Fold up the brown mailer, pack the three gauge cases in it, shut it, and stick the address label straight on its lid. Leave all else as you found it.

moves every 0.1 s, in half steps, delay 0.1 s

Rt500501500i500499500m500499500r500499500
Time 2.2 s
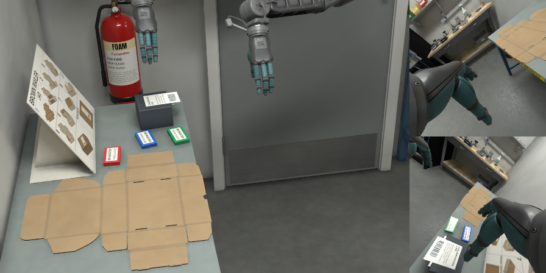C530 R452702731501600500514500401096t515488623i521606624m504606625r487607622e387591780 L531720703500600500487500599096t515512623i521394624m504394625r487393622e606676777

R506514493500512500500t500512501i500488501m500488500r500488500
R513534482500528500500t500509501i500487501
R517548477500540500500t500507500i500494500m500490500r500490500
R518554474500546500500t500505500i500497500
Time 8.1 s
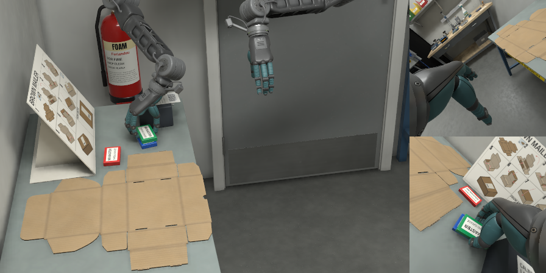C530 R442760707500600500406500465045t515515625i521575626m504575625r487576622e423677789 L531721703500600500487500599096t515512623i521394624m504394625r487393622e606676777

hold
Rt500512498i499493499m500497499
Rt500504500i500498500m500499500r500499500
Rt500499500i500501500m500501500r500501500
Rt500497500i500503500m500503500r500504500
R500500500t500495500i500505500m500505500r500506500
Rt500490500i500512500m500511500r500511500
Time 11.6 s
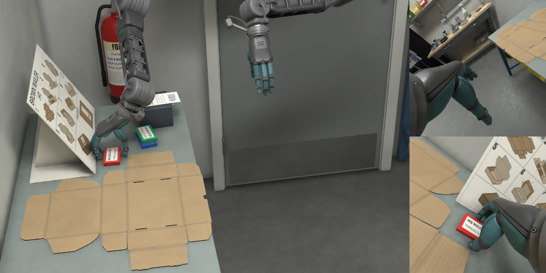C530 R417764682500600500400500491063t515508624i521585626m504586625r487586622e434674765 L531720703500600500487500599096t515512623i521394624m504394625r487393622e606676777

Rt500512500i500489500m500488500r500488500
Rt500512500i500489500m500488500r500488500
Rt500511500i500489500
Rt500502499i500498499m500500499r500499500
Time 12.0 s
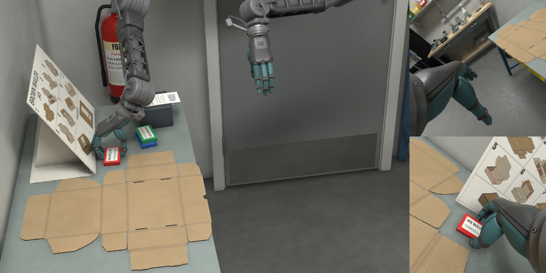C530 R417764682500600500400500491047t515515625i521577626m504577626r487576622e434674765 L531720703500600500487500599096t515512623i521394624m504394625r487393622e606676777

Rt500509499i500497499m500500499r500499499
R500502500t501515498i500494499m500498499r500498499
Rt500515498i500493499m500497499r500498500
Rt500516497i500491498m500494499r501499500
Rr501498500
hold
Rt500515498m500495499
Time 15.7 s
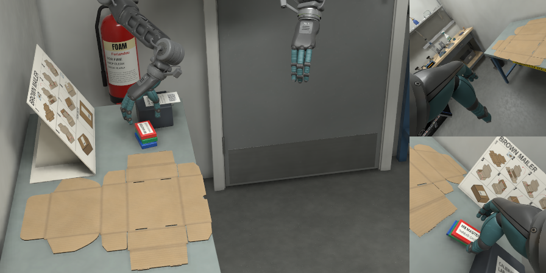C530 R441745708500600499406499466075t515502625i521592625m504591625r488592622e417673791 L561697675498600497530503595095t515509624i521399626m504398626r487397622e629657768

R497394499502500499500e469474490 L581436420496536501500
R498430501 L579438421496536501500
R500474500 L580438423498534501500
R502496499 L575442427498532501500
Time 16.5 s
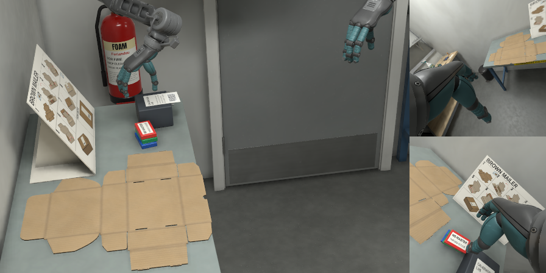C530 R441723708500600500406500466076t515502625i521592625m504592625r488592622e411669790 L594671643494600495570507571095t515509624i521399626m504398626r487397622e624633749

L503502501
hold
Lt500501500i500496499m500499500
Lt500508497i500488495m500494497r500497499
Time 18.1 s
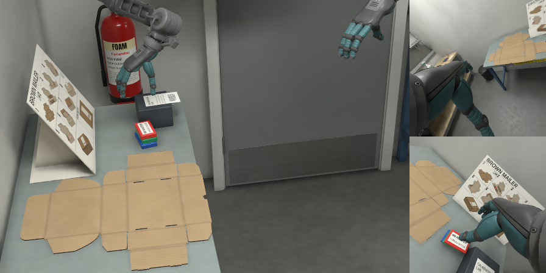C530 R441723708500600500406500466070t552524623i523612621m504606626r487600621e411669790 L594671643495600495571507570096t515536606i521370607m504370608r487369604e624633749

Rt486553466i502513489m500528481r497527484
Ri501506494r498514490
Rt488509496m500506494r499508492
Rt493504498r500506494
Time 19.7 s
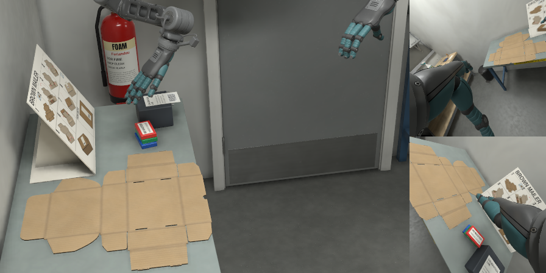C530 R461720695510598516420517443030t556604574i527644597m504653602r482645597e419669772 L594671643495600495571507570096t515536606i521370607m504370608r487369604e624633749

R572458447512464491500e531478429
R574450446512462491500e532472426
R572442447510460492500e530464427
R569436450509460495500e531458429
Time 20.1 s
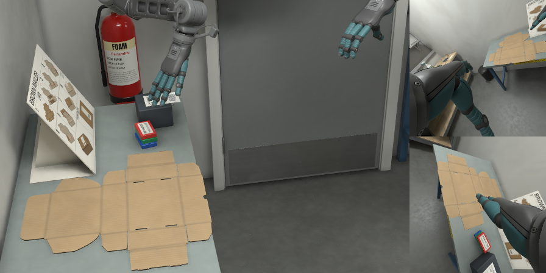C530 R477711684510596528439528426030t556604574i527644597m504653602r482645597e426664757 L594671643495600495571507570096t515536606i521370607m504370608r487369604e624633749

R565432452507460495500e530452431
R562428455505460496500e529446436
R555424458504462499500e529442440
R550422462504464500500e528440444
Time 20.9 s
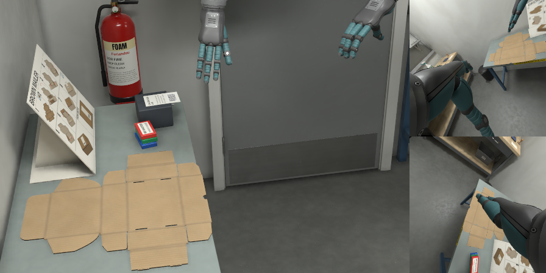C530 R501680667492592537489536407030t556604574i527644597m504653602r482645597e439640731 L594671643495600495571507570096t515536606i521370607m504370608r487369604e624633749

R523440483499478503500e517452477
R518448485501480502500e516458481
R515456488501484502500e513462484
R512464491499488503500e508466488
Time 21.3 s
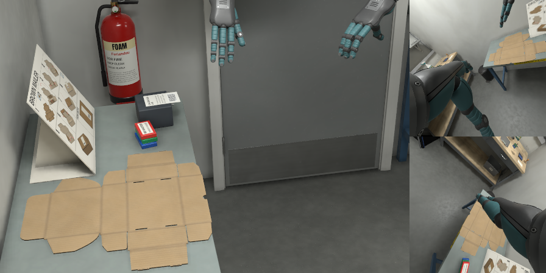C530 R506667663484592535505536407030t556604574i527644597m504653602r482645597e443630725 L594671643495600495571507570096t515536606i521370607m504370608r487369604e624633749

R506474493499492503500
R503486497
hold
hold
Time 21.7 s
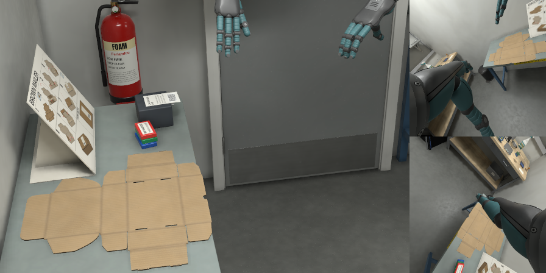C530 R508661661480592533510536407030t556604574i527644597m504653602r482645597e445625723 L594671643495600495571507570096t515536606i521370607m504370608r487369604e624633749

R500500500
B500498493
B500495479
L496500500 B500491463
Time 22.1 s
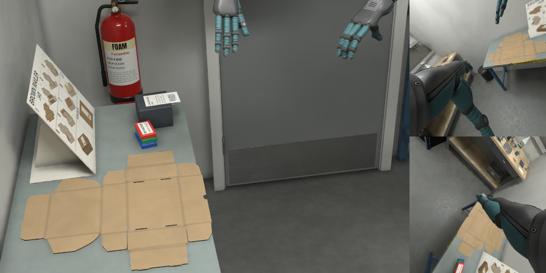C530 R505661662481592534509536407030t556604574i527644597m504653602r482645597e444625724 L592671642495600495572507569096t515536606i521370607m504370608r487369604e623633748

B500488450
B501486440
B502484433
B502483430
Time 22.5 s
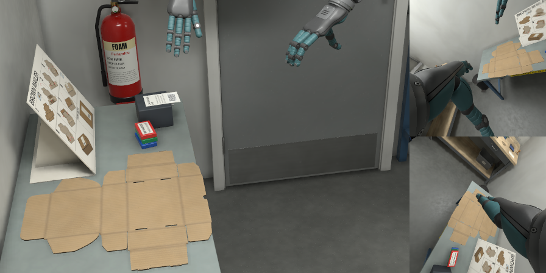C530 R480661665485592536496536407030t556604574i527644597m504653602r482645597e426625736 L563671634494600496581507559096t515536606i521370607m504370608r487369604e607633734

B503484432
B504486437
B504488446
B503491458
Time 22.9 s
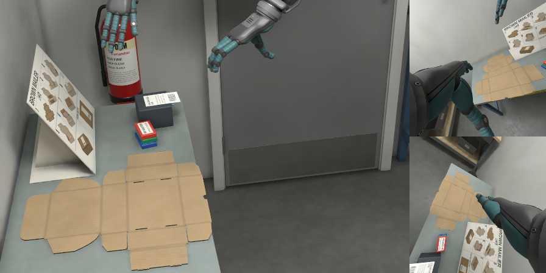C530 R438661677494592538475536410030t556604574i527644597m504653602r482645597e404625756 L512671628494600497592507539096t515536606i521370607m504370608r487369604e581633717

B502494472
B501498488
R502500499
hold
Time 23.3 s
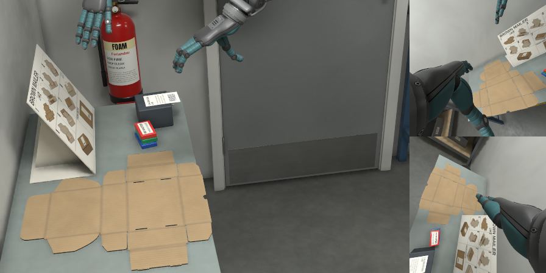C530 R426661682497592539469536412030t556604574i527644597m504653602r482645597e396625765 L496671628494600498594507532096t515536606i521370607m504370608r487369604e569633710

hold
hold
hold
hold
R500502500 L500502500
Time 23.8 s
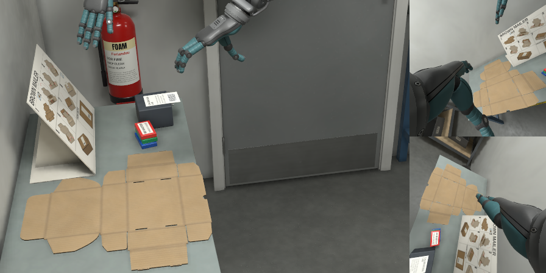C530 R427661682496592539469536412030t556604574i527644597m504653602r482645597e397625765 L497671628494600498594507533096t515536606i521370607m504370608r487369604e569633711

R500506500e500506500 L500506500e500506500
R500514500e500514500 L500514500e500514500
R500522500e500522500 L500522500e500522500
R500528500e500528500 L500528500e500528500
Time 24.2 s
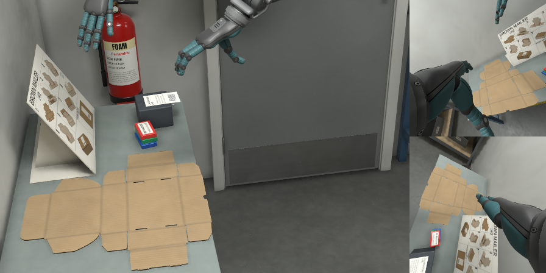C530 R427663682496592539469536412030t556604574i527644597m504653602r482645597e397626765 L497674628494600498594507533096t515536606i521370607m504370608r487369604e569634711

R500534500e500536500 L500534500e500536500
R500540500e500542500 L500540500e500542500
R501548502e500546500 L500548500e500546500
R500554500e501548502 L500552500e500548500
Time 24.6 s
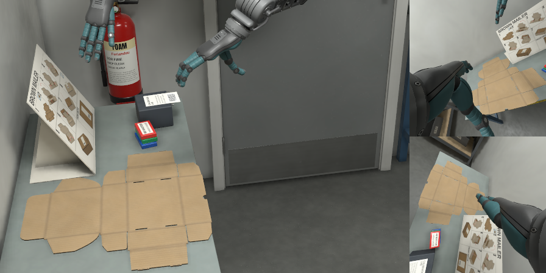C530 R427671682496592539469536412030t556604574i527644597m504653602r482645597e397634765 L497682628494600498594507533096t515536606i521370607m504370608r487369604e569642711

R500554500e501548502 L500554500e499548503
R500546500e500544500 L500546500e500544500
R500542500e500542500 L500542500e500542500
R500538500e500540500 L500540500e500542500
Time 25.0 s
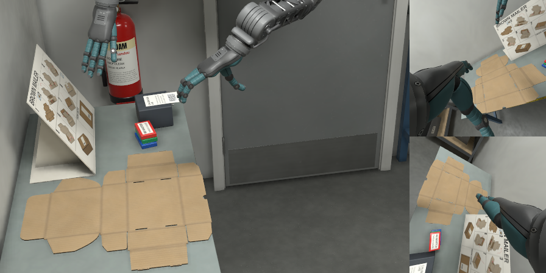C530 R427682682496592539469536412030t556604574i527644597m504653602r482645597e397644765 L497693628493600498594507532096t515536606i521370607m504370608r487369604e569652711

R500540500e500540500 L500540500e500540500
R500542500e500542500 L500542500e500542500
R500540500e500542500 L500540500e500542500
R500540500e500542500 L500542500e500542500
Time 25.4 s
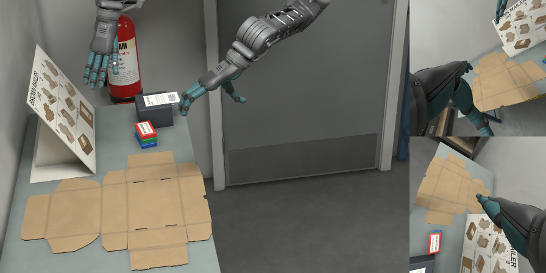C530 R427692682496592539469536412030t556604574i527644597m504653602r482645597e397653765 L497702628494600498594507533096t515536606i521370607m504370608r487369604e569661711

R500544500e500544500 L500544500e500542500
R500544500e500542500 L500542500e500542500
R500540500e500540500 L500540500e500540500
R500538500e500538500 L500538500e500540500
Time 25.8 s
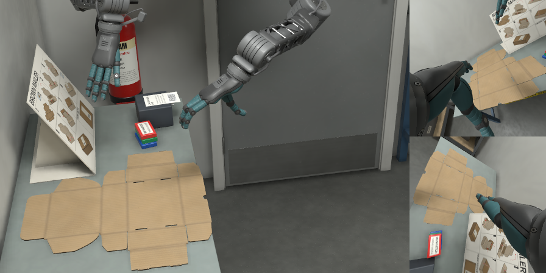C530 R427701682496592539469536412030t556604574i527644597m504653602r482645597e397663765 L497711628494600498594507533096t515536606i521370607m504370608r487369604e569671711

R500538500e500538500 L500538500e500538500
R500538500e500538500 L500538500e500538500
R500538500e500540500 L500538500e502538499
R500540500e500542500 L500540500e500542500
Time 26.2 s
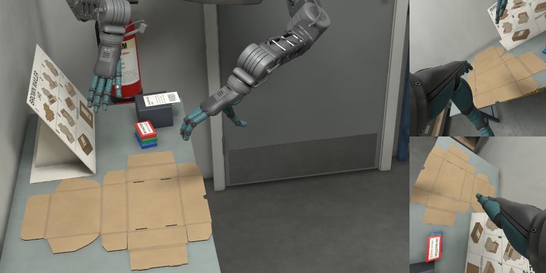C530 R427708682496592539469536412030t556604574i527644597m504653602r482645597e397671765 L497719628494600498594507533096t515536606i521370607m504370608r487369604e569679711

R500540500e500540500 L500540500e500542500
R500542500e500540500 L500542500e500542500
R500542500e500542500 L500542500e500542500
R500542500e500542500 L500542500e500542500
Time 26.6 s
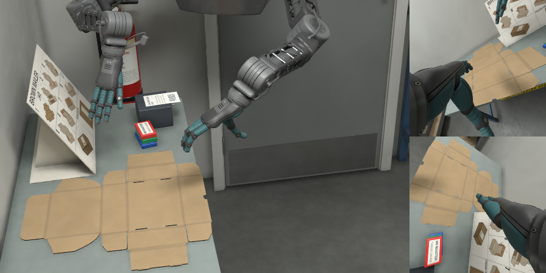C530 R427718682496592539469536412030t556604574i527644597m504653602r482645597e397680765 L497729628494600498594507533096t515536606i521370607m504370608r487369604e569688711

R500542500e500542500 L500542500e500542500
R500544500e500544500 L500544500e500542500
R500540500e500542500 L500540500e500542500
R500540500e500540500 L500540500e500542500
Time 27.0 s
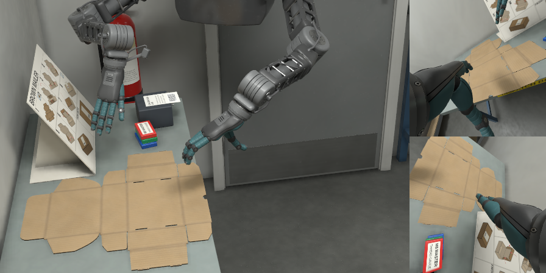C530 R427727682496592539469536412030t556604574i527644597m504653602r482645597e397689765 L497737628494600498594507533096t515536606i521370607m504370608r487369604e569697711

R500542500e500542500 L500542500e500542500
R500542500e500542500 L500542500e500540500
R500540500e500540500 L500540500e500540500
R500538500e500540500 L500540500e500540500
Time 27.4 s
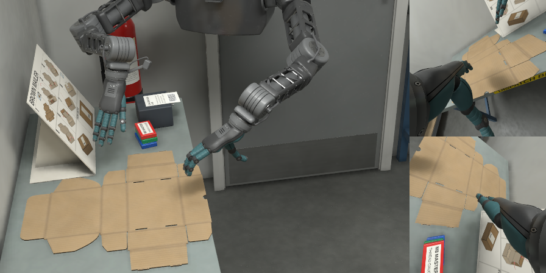C530 R427737682496592539469536412030t556604574i527644597m504653602r482645597e397698765 L497747628494600498594507532096t515536606i521370607m504370608r487369604e569707711

R500536500e500538500 L500536500e502538499
R500530500e499536498 L500530500e502536499
R500522500e499528498 L500520500e502528499
R500514500e500516500 L500512500e500518500
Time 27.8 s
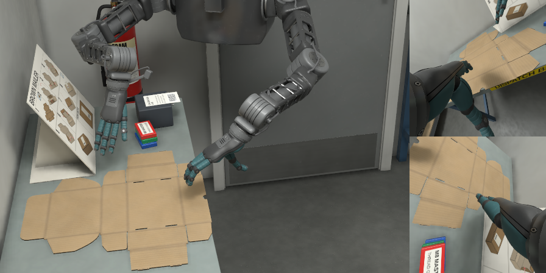C530 R427744682496592539469536412030t556604574i527644597m504653602r482645597e397707765 L497755628494600498594507533096t515536606i521370607m504370608r487369604e569715711

L500506500e500506500
hold
hold
R481542473 L497502499t500497503i500504503m500504503r500503503
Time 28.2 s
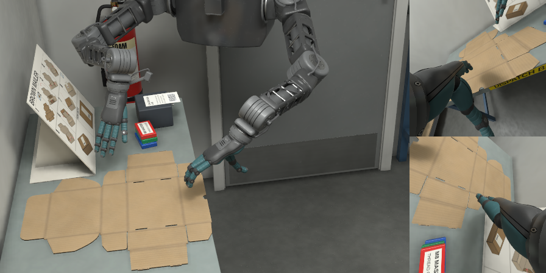C530 R427745682496592539469536412030t556604574i527644597m504653602r482645597e397709765 L497755628494600498594507533096t515536606i521370607m504370608r487369604e569717711

R466576451 L496502500t500490509i500513510m500512510r500512510
R476570464 Lt500489510i500512510m500512510r500512510
R488544485 L497502499t500491507i500512509m500512509r500512509
R497524497 L494502502500502500500t500493504i500513508m500513508r500513508
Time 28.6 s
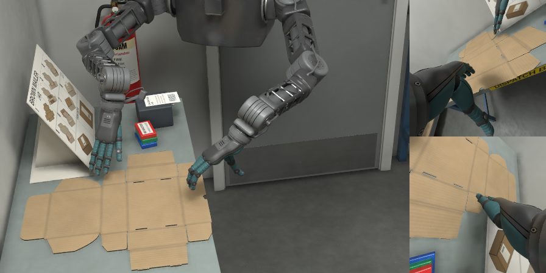C530 R422757675497592539469536412030t556604574i527644597m504653602r482645597e400712763 L497756628494600498594507533096t515526615i521382617m504381618r487381614e569717711

L494502502t500495502i500514507m500513506r500513506
Lt500496502i500507503m500511503r500511504
L499500498t500495503i500504502m500504501r500504501
Lt500493504m500502501r500502500
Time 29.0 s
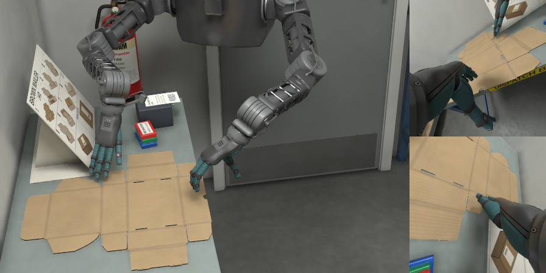C530 R422759675496592539469536412030t556604574i527644597m504653602r482645597e401713763 L496756628494600498595507532096t515520619i521395624m504395625r487395621e568717711

Lt500492504i500502501r500501500
Lt500495502
Lt500495502m500501500
R500502500 Lt500496501i500503501
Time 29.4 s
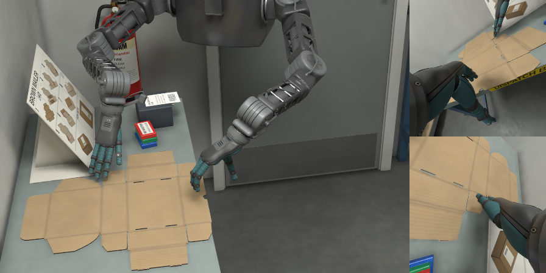C530 R422759675496592539469536412030t556604574i527644597m504653602r482645597e401713763 L496756628494600498595507532096t515511623i521397625m504397626r487397621e568717710

R500506500 Lt500498501i500501500
R498510501
R500510500
R500512500
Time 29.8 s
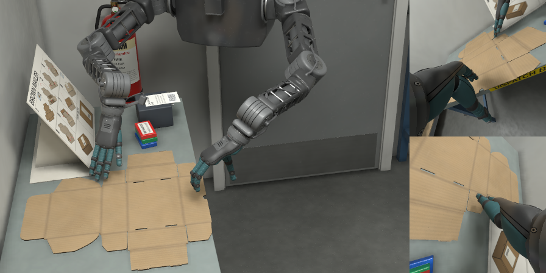C530 R422760675496592539469536412030t556604574i527644597m504653602r482645597e401713763 L496756628494600498595507532094t515509624i521402626m504398626r487397621e568717711

R500512500
R500512500
R501498502m501499500
R501496502
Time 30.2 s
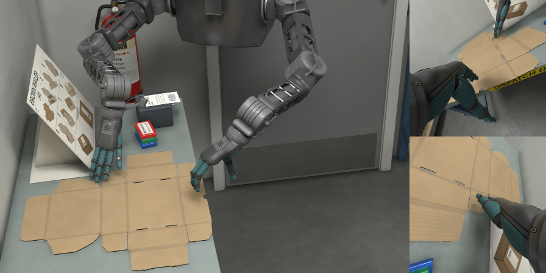C530 R422762674496593538469535411031t556604574i527644597m503655601r482645597e401714764 L496756628494600498595507532094t515509624i521402627m504398626r487397621e568717711

hold
hold
hold
hold
R521502499500502500500
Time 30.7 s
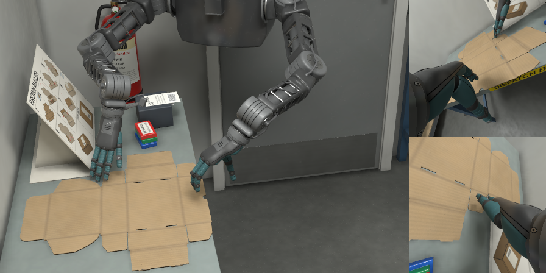C530 R422761675496592539469536412030t556604574i527644597m504653602r482645597e401714763 L496756628494600498595507532094t515509624i521402627m504398626r487397621e568717711

R540504498500504500500
R549504494500504500500
R548504492502506499500m501499502
R548502492502506499500
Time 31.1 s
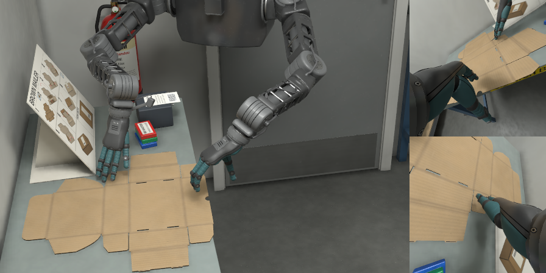C530 R428762674497592538467536413030t556604574i527644597m503653601r482645597e404715761 L496756628494600498595507532094t515509624i521402627m504398626r487397621e568717710

R547502493500506500500i500499500m502499502
R549502494500506500500
R549502494502508499500m503499501
R546502491502508499500i500501500m503499501
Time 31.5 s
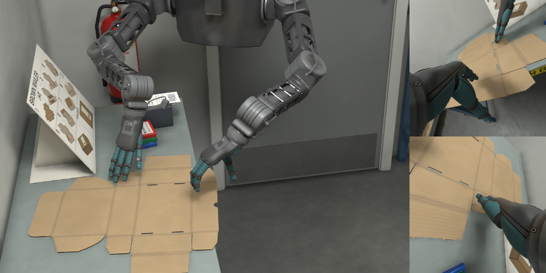C530 R439762672499592539462535414030t556604574i527643597m503654601r482645597e410715758 L496756628494600498595507532094t515509624i521402627m504398626r487397621e568717710

R546502491500506500500m504499501
R548502492500506500500m504498502
R548500492502506499500i500500499
R548500491502508499500
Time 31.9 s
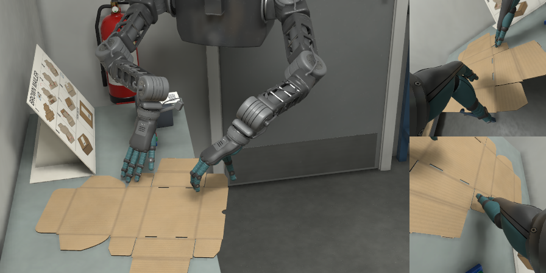C530 R449762671501592538457535417031t556604574i527644597m504654601r482645597e418715754 L496756628494600498595507532094t515509624i521402627m504398626r487397621e568717711

R544500492502506499500i500500499e534490487
R525492499501504497500m503499502e512488493
R502484506499502498500m503499502
R486480514496498500500i500503496m501499501
